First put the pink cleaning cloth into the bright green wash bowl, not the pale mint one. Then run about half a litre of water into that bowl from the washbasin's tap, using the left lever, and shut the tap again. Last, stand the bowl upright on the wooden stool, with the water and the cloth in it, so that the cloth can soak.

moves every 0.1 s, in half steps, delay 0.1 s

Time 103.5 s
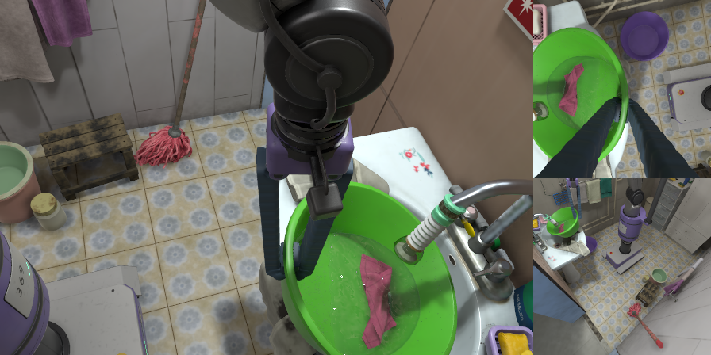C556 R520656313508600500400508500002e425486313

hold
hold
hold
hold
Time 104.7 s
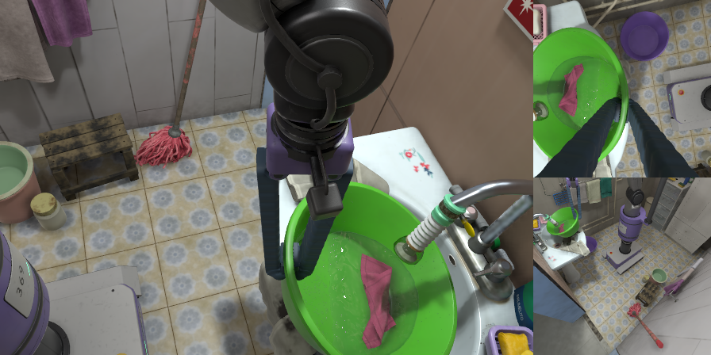C556 R520656313508600500400508500002e425486313

hold
hold
hold
hold
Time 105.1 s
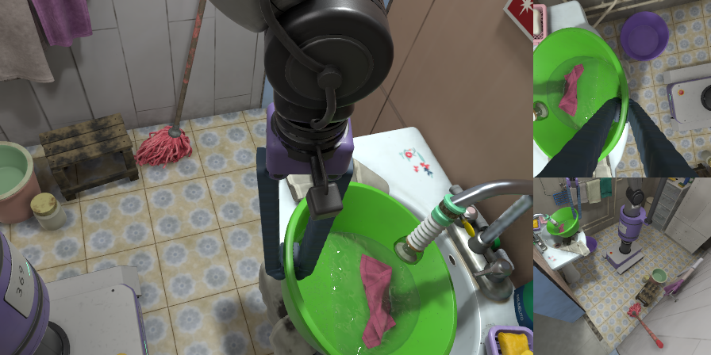C556 R520656313508600500400508500002e425486313

hold
hold
hold
hold
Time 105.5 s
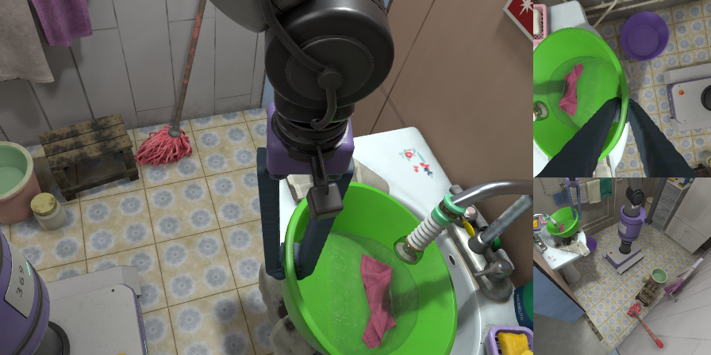C556 R520656313508600500400508500002e425486313

hold
hold
hold
hold
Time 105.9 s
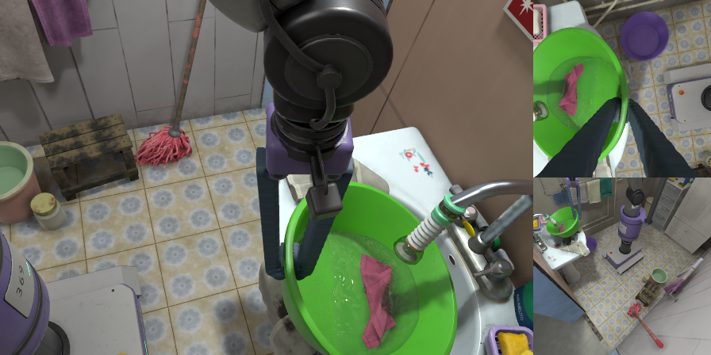C556 R520656313508600500400508500002e425485313

hold
hold
hold
hold
